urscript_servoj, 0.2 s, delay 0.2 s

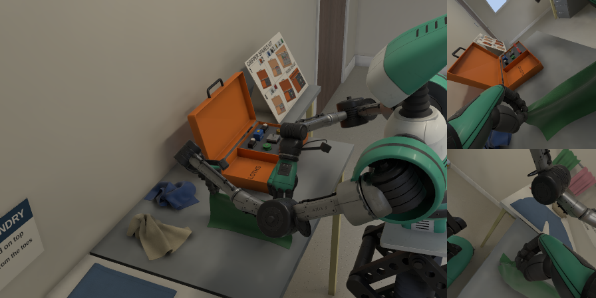R joints 62 34 -67 118 76 -69 -17, 350 48 916, 0 0 -100, -3 100 0, 0, tips 16 46 122, 22 54 125, 4 49 123, -10 43 56, -22 42 51. L joints 63 9 -30 57 65 -91 -64, 594 50 914, 0 0 -100, -2 100 0, 0, tips 17 -44 122, 23 -56 125, 6 -51 123, -10 -43 56, -22 -42 51. Torso joints 260. Base. Camera -38 1185 1838, 39 -76 -51, -90 -42 -6
servoj([1.0778, 0.5856, -1.1739, 2.0570, 1.3208, -1.1990, -0.2929]) # right
rq_move(255) # right
set_thumb([0.016, 0.046, 0.122]) # right
set_index([0.022, 0.054, 0.125]) # right
set_middle([0.004, 0.049, 0.123]) # right
set_ring([-0.010, 0.043, 0.056]) # right
set_little([-0.022, 0.042, 0.051]) # right
servoj([1.1020, 0.1546, -0.5213, 0.9939, 1.1330, -1.5841, -1.1137]) # left
rq_move(255) # left
set_thumb([0.017, -0.044, 0.122]) # left
set_index([0.023, -0.056, 0.125]) # left
set_middle([0.006, -0.051, 0.123]) # left
set_ring([-0.010, -0.043, 0.056]) # left
set_little([-0.022, -0.042, 0.051]) # left
set_torso([0.260])
set_base([0.000, 0.000, 0.0000])

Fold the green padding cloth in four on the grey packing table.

servoj([1.0207, 0.6753, -1.1732, 2.0779, 1.3280, -1.1558, -0.3687]) # right
set_thumb([0.021, 0.076, 0.104]) # right
set_index([0.020, 0.036, 0.116]) # right
set_middle([0.005, 0.037, 0.115]) # right
servoj([1.0919, 0.0996, -0.5467, 0.9344, 1.1061, -1.5185, -1.1280]) # left
rq_move(254) # left
set_thumb([0.020, -0.075, 0.105]) # left
set_index([0.020, -0.038, 0.117]) # left
set_middle([0.005, -0.038, 0.116]) # left
set_ring([-0.010, -0.043, 0.055]) # left
set_base([0.000, 0.000, -0.0001])
